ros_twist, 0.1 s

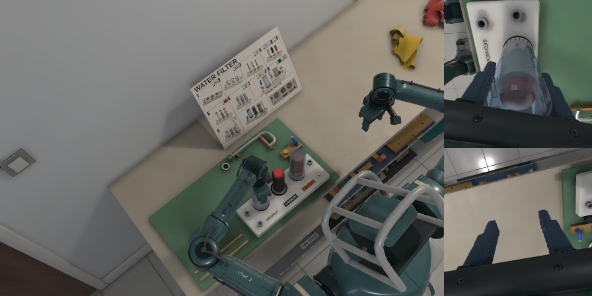R 361 -360 1062, 0 0 -100, 0 100 0, 54. L 452 66 968, 0 0 -100, 96 -27 0, 58. Base. Camera -39 374 2393, 44 -20 -88, -62 -78 -13

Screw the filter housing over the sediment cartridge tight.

right_twist: {linear: {x: 0.000, y: 0.000, z: 0.000}, angular: {x: 0.00, y: 0.00, z: 0.00}}
right_gripper: {position: 0.054}
left_twist: {linear: {x: 0.000, y: 0.000, z: 0.000}, angular: {x: 0.00, y: 0.00, z: -1.90}}
left_gripper: {position: 0.048}
cmd_vel: {linear: {x: 0.000, y: 0.000}, angular: {z: 0.00}}
